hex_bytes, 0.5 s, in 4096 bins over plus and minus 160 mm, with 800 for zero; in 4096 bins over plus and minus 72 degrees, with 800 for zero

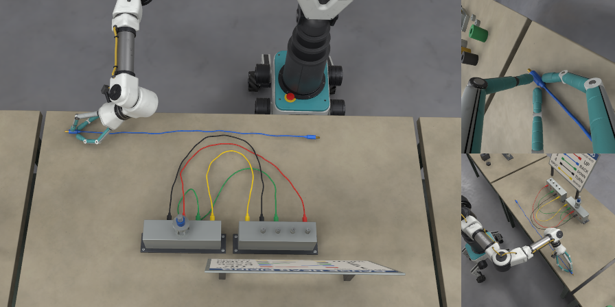R -453 1689 878, -77 64 0, 64 77 0, 17, tips 0 -15 199, 13 6 199, -13 6 199. Base. Camera 1703, 2 90 43, 100 -2 0

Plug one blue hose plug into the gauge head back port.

806811810800800800FFF8008547F77AE7CD7F98497D77F1800800800
